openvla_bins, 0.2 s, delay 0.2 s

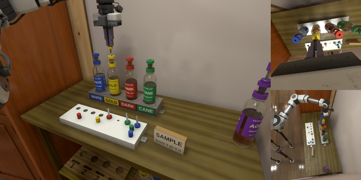R -115 -211 702, 3 87 49, 93 15 -33, 7. Base. Camera 457, -4 -88 -48

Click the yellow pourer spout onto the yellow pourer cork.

128 135 132 128 128 128 0 128 128 128
